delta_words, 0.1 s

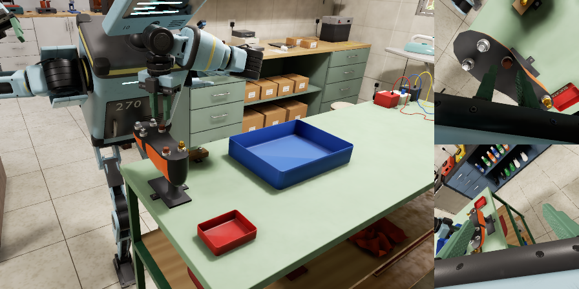R -558 172 851, 52 51 -68, -85 40 -34, 110. L -149 348 868, 0 100 0, 90 0 -44, 30. Base. Camera 1354, 2 45 89, 100 -4 0

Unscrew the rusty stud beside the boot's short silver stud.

L down 3 tipaway 0 B500500500
